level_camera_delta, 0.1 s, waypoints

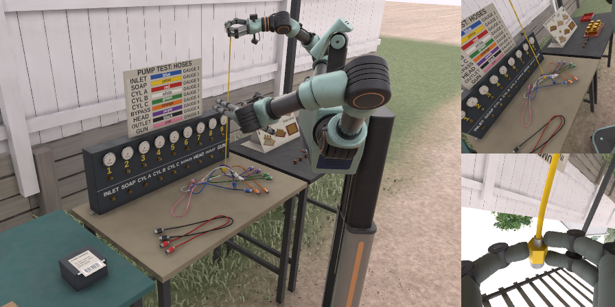R -14 199 1685, -99 12 2, 3 34 -94, 13, tips 0 -17 129, 12 13 130, -12 13 130. L 59 429 1217, -2 34 94, 91 40 -13, 126, tips 0 102 126, 12 -103 129, -12 -103 129. Base. Camera 981, 1 42 91, 100 -3 0

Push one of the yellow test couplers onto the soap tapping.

R500500500501500500487t500513492i500488493m500489494 L500500500500500501500t500500500i500501500m500501500 B500500500
